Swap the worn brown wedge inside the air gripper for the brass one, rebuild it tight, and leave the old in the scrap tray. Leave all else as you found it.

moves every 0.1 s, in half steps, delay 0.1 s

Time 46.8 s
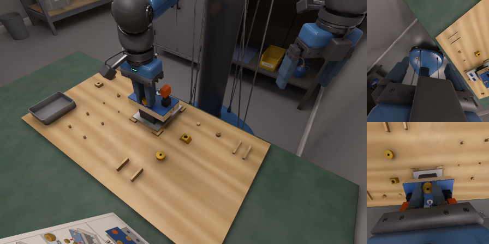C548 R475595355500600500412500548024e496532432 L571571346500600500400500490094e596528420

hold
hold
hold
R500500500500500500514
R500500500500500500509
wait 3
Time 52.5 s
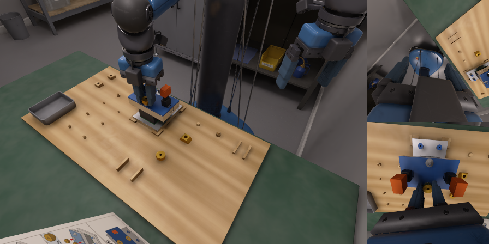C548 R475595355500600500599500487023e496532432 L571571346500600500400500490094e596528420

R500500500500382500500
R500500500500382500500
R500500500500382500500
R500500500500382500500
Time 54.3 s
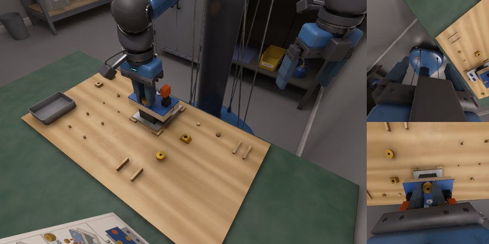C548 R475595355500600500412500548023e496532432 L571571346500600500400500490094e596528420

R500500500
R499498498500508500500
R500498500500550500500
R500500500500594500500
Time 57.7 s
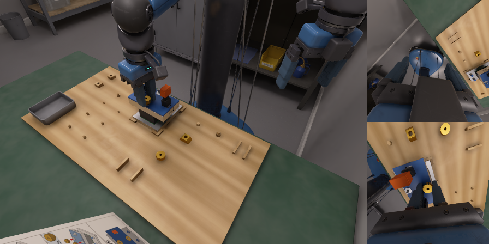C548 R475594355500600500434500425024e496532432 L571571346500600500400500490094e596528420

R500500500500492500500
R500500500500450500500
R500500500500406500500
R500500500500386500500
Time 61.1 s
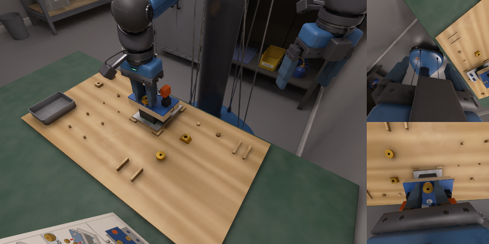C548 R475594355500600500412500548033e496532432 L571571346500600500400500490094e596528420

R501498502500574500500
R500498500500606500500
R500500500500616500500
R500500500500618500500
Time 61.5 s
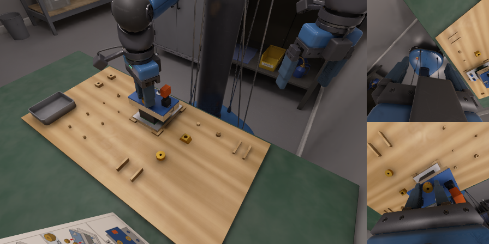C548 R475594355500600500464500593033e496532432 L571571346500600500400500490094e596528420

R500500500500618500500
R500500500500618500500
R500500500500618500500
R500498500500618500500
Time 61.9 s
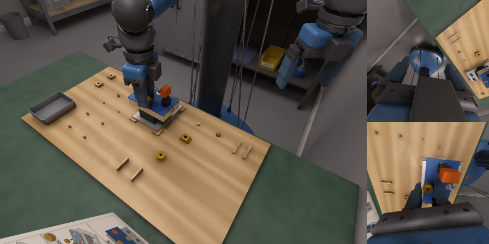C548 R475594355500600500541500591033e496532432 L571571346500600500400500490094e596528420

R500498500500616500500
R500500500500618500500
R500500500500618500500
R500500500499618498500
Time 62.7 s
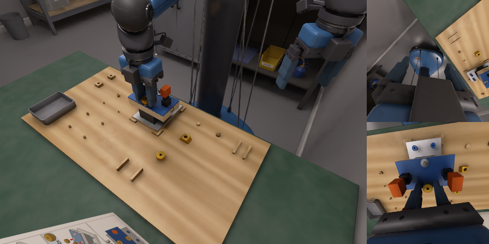C548 R475594355500600500573500431033e496532432 L571571346500600500400500490094e596528420

R500500500500618500500
R500500500500618500500
R500500500500618500500
R500498500500618500500
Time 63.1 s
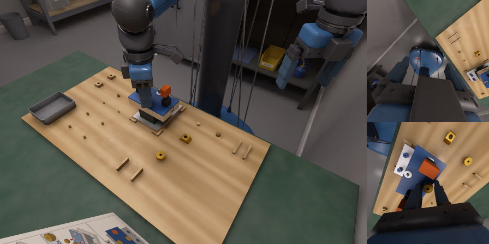C548 R475594355500600500492500400033e496532432 L571571346500600500400500490094e596528420

R500500500499618498500
R500500500499590498500
R499500503500544500500
hold
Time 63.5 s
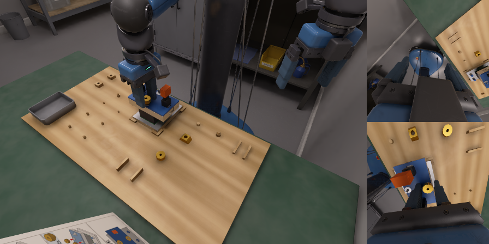C548 R475594355500600500434500425033e496532432 L571571346500600500400500490094e596528420

hold
hold
R500498500500498500467
hold
hold
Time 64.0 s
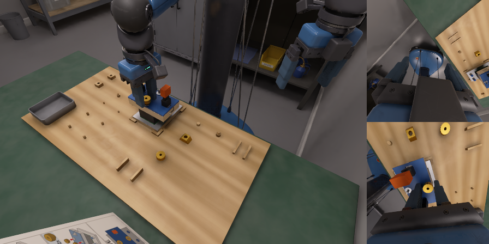C548 R475594355500600500434500425033e496532432 L571571346500600500400500490094e596528420

R500500500
hold
hold
hold
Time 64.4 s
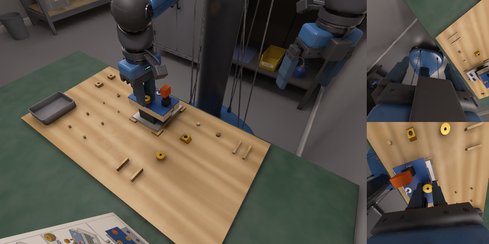C548 R475594355500600500434500425024e496532432 L571571346500600500400500490094e596528420

hold
R500500500500474500500
R500500500500426500500
R500500500500394500500
R500500500500384500500
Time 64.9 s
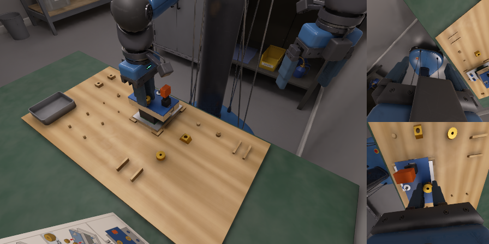C548 R475594355500600500456500410024e496532432 L571571346500600500400500490094e596528420

R500500500500382500500
R500500500500382500500
R501500502500384500500
R501500502500382500500
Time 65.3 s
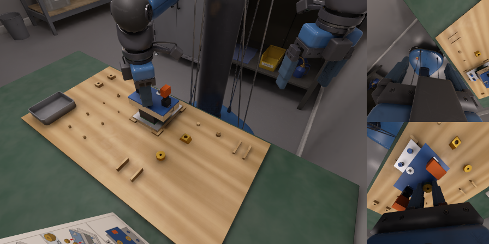C548 R475594355500600500551500414024e496532432 L571571346500600500400500490094e596528420

R501500502500382500500
R501500502500382500500
R501500502500382500500
R501500502500382500500
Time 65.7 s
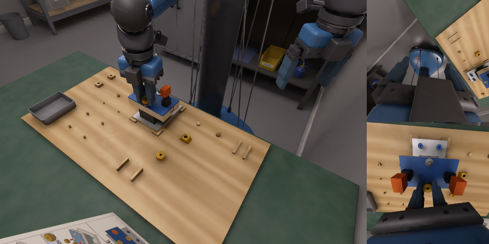C548 R475594355500600500597500476024e496532432 L571571346500600500400500490094e596528420

R501500502500382500500
R501500502500382500500
R499500503500382500500
R498500501500382500500
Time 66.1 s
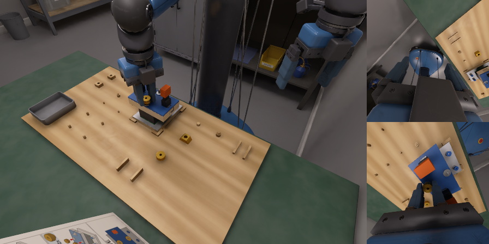C548 R475594355500600500572500569024e496532432 L571571346500600500400500490094e596528420

R498500501500382500500
R498500501500382500500
R498500501500384500500
R500500500500382500500
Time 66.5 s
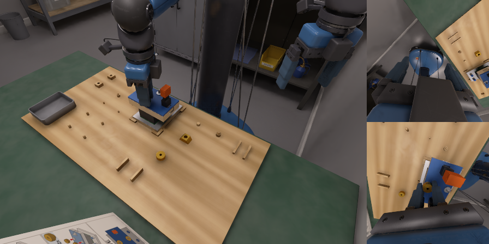C548 R476594355500600500491500600024e496532432 L571571346500600500400500490094e596528420

R500500500500382500500
R500500500500382500500
R500500500500410500500
R500500500500456500500
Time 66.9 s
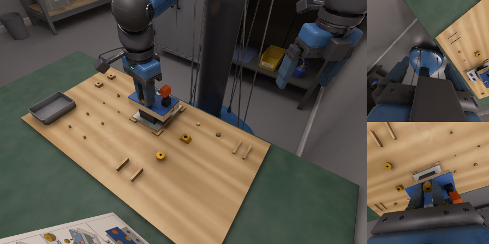C548 R475594355500600500418500557024e496532432 L571571346500600500400500490094e596528420

hold
hold
R500500500500500500514
R500500500500500500509
hold
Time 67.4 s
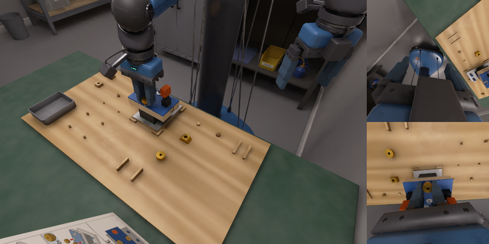C548 R475594355500600500412500548024e496532432 L571571346500600500400500490094e596528420

hold
R500500500500508500500
R500500500500550500500
R500500500500594500500
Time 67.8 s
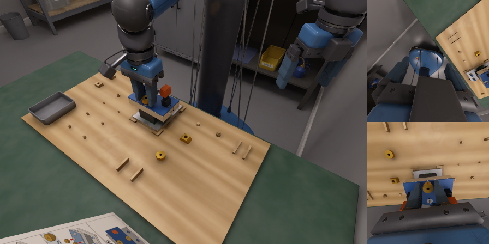C548 R475594355500600500421500561033e496532432 L571571346500600500400500490094e596528420

R500498500500614500500
R500498500500618500500
R500500500500618500500
R500500500500618500500
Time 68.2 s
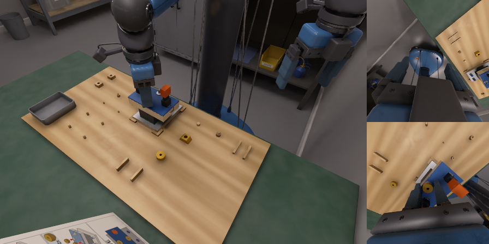C548 R475594355500600500486500599033e496532432 L571571346500600500400500490094e596528420

R500500500500618500500
R500498500500618500500
R500500500500618500500
R500500500500616500500
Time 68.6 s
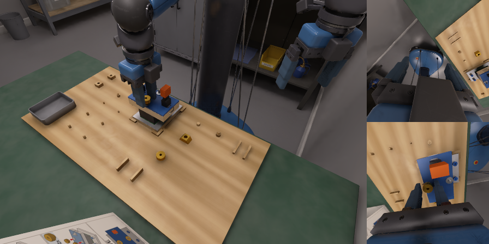C548 R475594355500600500577500564033e496532432 L571571346500600500400500490094e596528420

R500500500500616500500
R500498500500618500500
R500498500500618500500
R500500500500618500500
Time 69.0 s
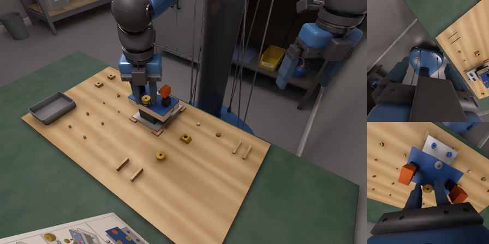C548 R475594355500600500598500481033e496532432 L571571346500600500400500490094e596528420

R500500500499618498500
R500500500499618498500
R501500502500618500500
R501500502500618500500
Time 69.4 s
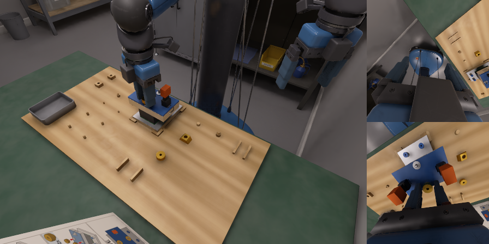C548 R475594355500600500546500411033e496532432 L571571346500600500400500490094e596528420

R500498500500618500500
R500498500500618500500
R500500500500616500500
R500500500500616500500
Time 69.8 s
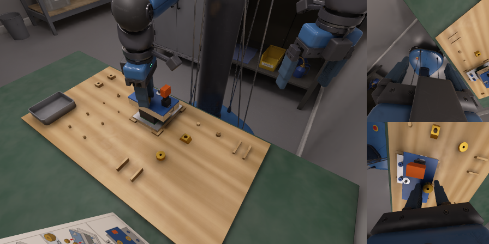C548 R475594355500600500459500409033e496532432 L571571346500600500400500490094e596528420

R500500500500618500500
R500500500500610500500
R500498500500568500500
R500498500500524500500
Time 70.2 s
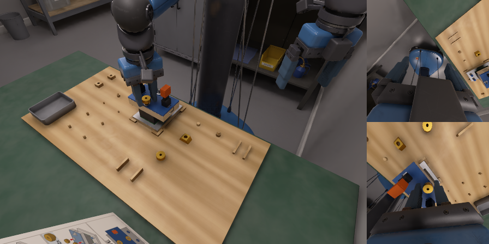C548 R475594355500600500408500460033e496532432 L571571346500600500400500490094e596528420

hold
hold
R500500500500498500467
hold
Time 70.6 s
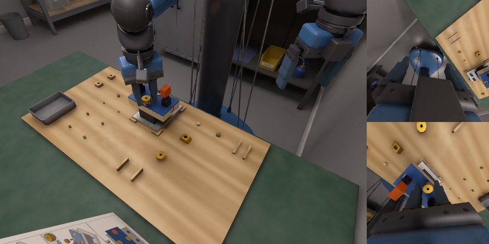C548 R475594355500600500408500461033e496532432 L571571346500600500400500490094e596528420

hold
hold
hold
hold
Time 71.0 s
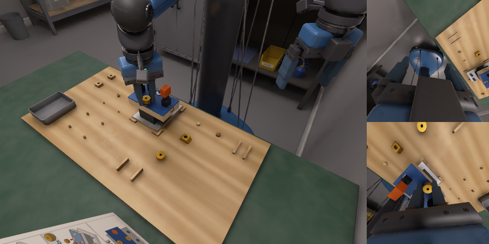C548 R475594355500600500408500461023e496532432 L571571346500600500400500490094e596528420

R499500503500492500500
R499498503500452500500
R501498502500406500500
R501498502500386500500
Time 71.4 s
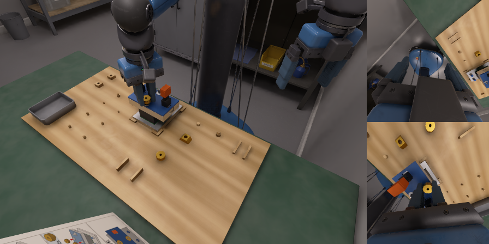C548 R475594355500600500428500431023e496532432 L571571346500600500400500490094e596528420

R500498500500382500500
R498498501500382500500
R498498501500382500500
R498498501500382500500
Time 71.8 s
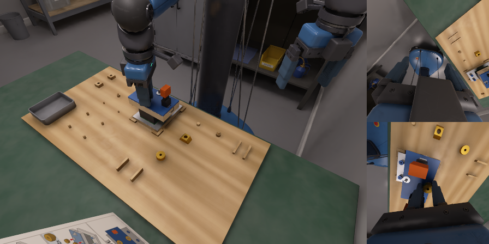C548 R476594355500600500498500400023e496532432 L571571346500600500400500490094e596528420

R500498500500382500500
R500498500500382500500
R500498500500382500500
R500498500500382500500
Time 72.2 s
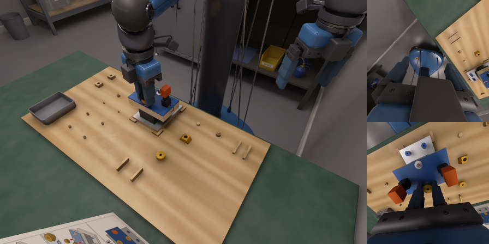C548 R475594355500600500584500445023e496532432 L570571346500600500400500490094e596528420

R500498500500382500500
R500498500500382500500
R500498500500382500500
R500498500500384500500
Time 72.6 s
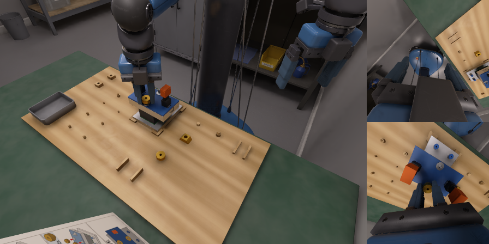C548 R475594355500600500595500531023e496532432 L570571346500600500400500490094e596528420

R500498500500384500500
R500498500500382500500
R500498500500382500500
R502498499500382500500
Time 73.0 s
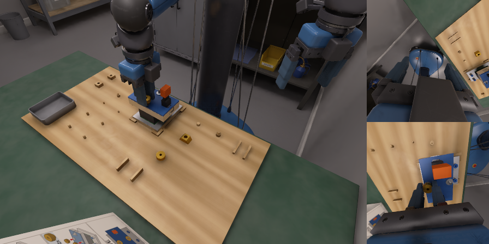C548 R475594355500600500535500594023e496532432 L571571346500600500400500490094e596528420

R502498499500382500500
R502498499500382500500
R501498502500382500500
R501496502500382500500
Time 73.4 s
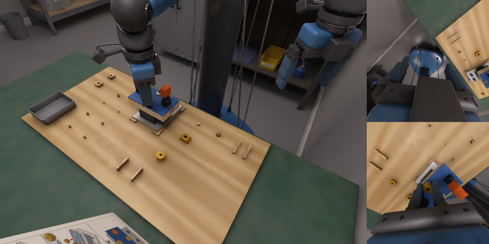C548 R475594355500600500459500591023e496532432 L570571346500600500400500490094e596528420

R500494500500390500500
R500494500500432500500
hold
R501500502500496500500
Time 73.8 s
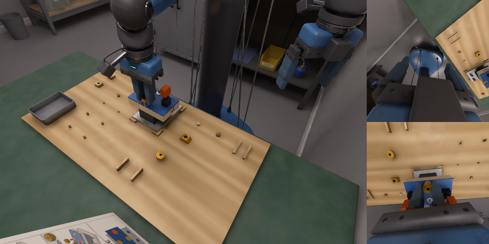C548 R475593355500600500413500548023e496532432 L571571346500600500400500490094e596528420

hold
hold
R500484500500526500500
R498470496500556500500
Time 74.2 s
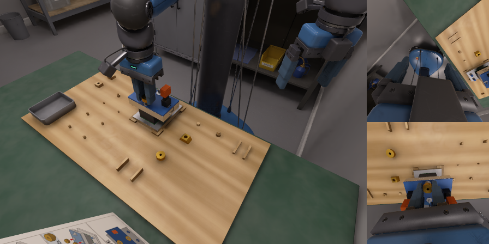C548 R475592355500600500416500555023e496532432 L571571346500600500400500490094e596528420

R491472487500582500500
R482482478500602500500
R474492473500610500500
R470502473500612500500
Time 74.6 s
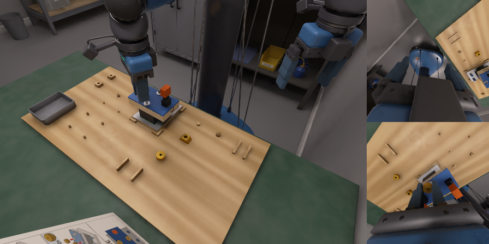C548 R473588352500600500463500593023e495532429 L571571346500600500400500490094e596528420

R465510485500612500500
R462516502500614500500
R462520513500614500500
R461520516498614501500
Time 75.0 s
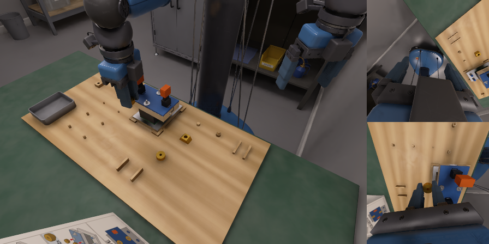C548 R465591349500600500547500588023e493531424 L570571346500600500400500490094e596528420

R460522519500612500500
R460524519500612500500
R459524517501614502500
R460522519501614502500
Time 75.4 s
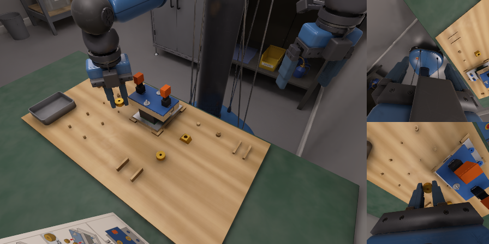C548 R455597354500600500599500511023e491531425 L571571346500600500400500490094e596528420

R460522519500612500500
R460522519500612500500
R459522517500614500500
R460522519500614500500
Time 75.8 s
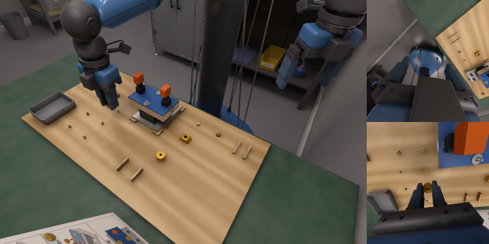C548 R446602358500600500573500432023e489531424 L571571346500600500400500490094e596528420

R460522519498614501500
R462524518500612500500
R471530513500612500500
R481534508500610500500
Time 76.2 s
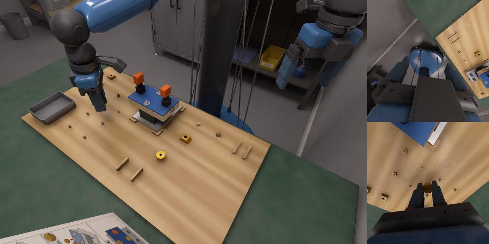C548 R438608361500600500496500400023e486531422 L571571346500600500400500490094e596528420

R491534505500594500500
R498530501501572502500
R500520500501540502500
R500510500498514501500
